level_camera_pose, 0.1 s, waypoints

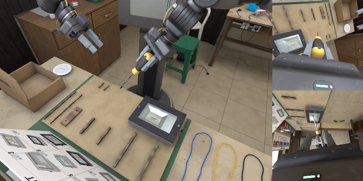R -141 344 538, 67 69 -27, 25 14 96, 44. L 33 374 476, -55 83 -3, -45 -27 85, 32. Base. Camera 651, 2 74 68, 100 -3 0
R465586385567569473525514596044 L508593369445583497455473585032 B500500500

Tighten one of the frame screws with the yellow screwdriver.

R464586385567569473524514596044 L508594367461592494411464527000
